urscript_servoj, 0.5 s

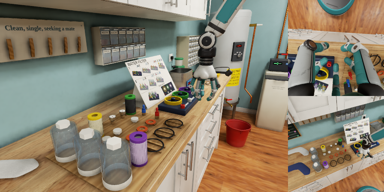R joints -17 35 114 0 31 -33, 513 140 132, -1 -1 -100, 63 77 -1, 58, tips 0 -44 147, 33 -10 147, 20 27 147, -20 27 147, -33 -10 147. Torso joints 889. Base. Camera 168 903 416, 66 -68 -33, -72 -69 -3
servoj([-0.2992, 0.6117, 1.9979, -0.0069, 0.5373, -0.5814])
rq_move(162)
set_thumb([0.000, -0.044, 0.147])
set_index([0.033, -0.010, 0.147])
set_middle([0.020, 0.027, 0.147])
set_ring([-0.020, 0.027, 0.147])
set_little([-0.033, -0.010, 0.147])
set_torso([0.889])
set_base([0.000, 0.000, 0.0000])

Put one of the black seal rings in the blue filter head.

servoj([-0.4788, 0.8052, 1.8004, -0.0045, 0.5330, -0.3438])
rq_move(194)
set_thumb([0.000, -0.032, 0.147])
set_index([0.028, -0.009, 0.147])
set_middle([0.018, 0.024, 0.147])
set_ring([-0.018, 0.024, 0.147])
set_little([-0.028, -0.009, 0.147])
